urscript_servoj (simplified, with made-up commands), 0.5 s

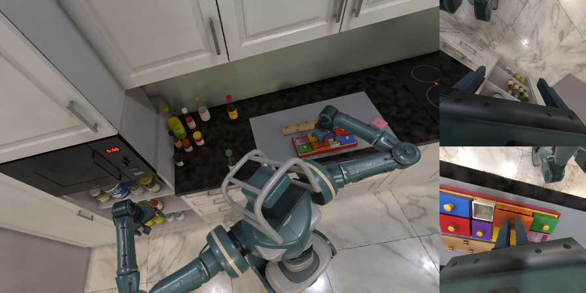R joints 78 119 -68 132 102 -94 14, 214 -457 87, 0 0 -100, 1 100 0, 12. L joints 6 111 13 109 117 -100 22, 336 421 205, 0 0 -100, 0 100 0, 110. Torso joints 271. Base. Camera -152 150 1118, 55 -16 -82, -55 -81 -21
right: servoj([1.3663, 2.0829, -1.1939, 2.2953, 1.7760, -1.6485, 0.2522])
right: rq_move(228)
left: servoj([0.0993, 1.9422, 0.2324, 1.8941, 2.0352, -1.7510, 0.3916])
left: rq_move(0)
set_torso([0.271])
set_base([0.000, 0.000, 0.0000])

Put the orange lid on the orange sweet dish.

right: servoj([1.3606, 2.0843, -1.2128, 2.2996, 1.7616, -1.6294, 0.2422])
right: rq_move(255)
set_base([0.000, 0.000, 0.0001])
